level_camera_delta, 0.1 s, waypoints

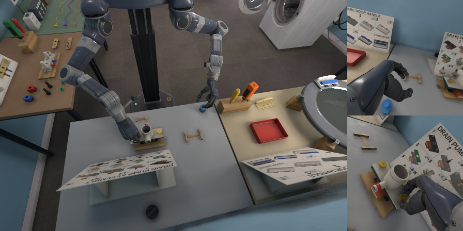R -183 778 329, 0 100 1, 63 1 -77, 17, tips 15 32 124, 24 63 125, 6 64 125, -10 40 62, -21 39 56. L 177 711 499, -60 69 -41, -56 0 83, 36, tips 16 -21 124, 24 -72 125, 7 -72 126, -10 -40 66, -22 -39 59. Base. Camera 863, 3 86 50, 100 -3 0

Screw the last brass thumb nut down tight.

R500500499500513500486t503523491i498490497m500487495r500500498l500500499 L500500500500500500499t501499500i500500500m500499500r500500500l501501500 B500499500
